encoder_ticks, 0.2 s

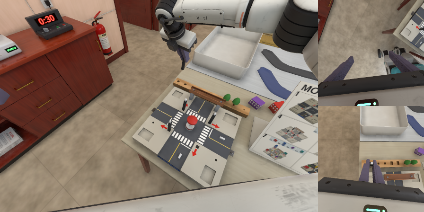R joints 101 13 -110 62 -104 85 -80, 662 -196 998, 34 -41 -85, -77 -64 0, 11. L joints -8 123 32 113 129 -95 36, 340 334 1163, 0 0 -100, 0 -100 0, 128. Torso joints 384. Base. Camera 143 -9 1345, 60 -8 -80, -13 -99 0
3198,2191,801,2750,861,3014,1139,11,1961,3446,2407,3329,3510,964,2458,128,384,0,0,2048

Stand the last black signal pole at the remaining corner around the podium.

3227,2199,785,2825,900,3081,1281,0,1961,3446,2408,3329,3510,964,2458,128,384,0,0,2048
